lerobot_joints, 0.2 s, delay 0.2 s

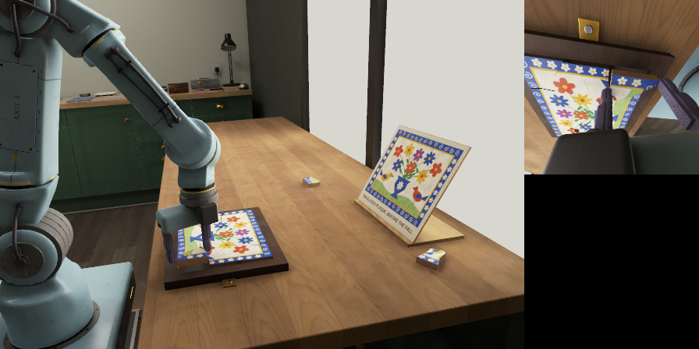R joints -3 7 -9 138 -9 42 50, 363 -31 53, 0 0 -100, -93 -36 0, 60. Torso joints 375. Base. Camera 358 -698 397, 18 94 -30, 98 -20 -5
{"j1.pos": -2.8, "j2.pos": 6.6, "j3.pos": -9.3, "j4.pos": 137.5, "j5.pos": -8.8, "j6.pos": 42.1, "j7.pos": 49.7, "grip.pos": 83, "t1.pos": 374.8, "forward.pos": 0.0, "left.pos": 0.0, "turn_left.pos": 0.0}

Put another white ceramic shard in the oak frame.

{"j1.pos": -2.8, "j2.pos": 7.3, "j3.pos": -9.3, "j4.pos": 137.8, "j5.pos": -8.2, "j6.pos": 40.8, "j7.pos": 49.9, "grip.pos": 76, "t1.pos": 374.8, "forward.pos": 0.0, "left.pos": 0.2, "turn_left.pos": 0.0}
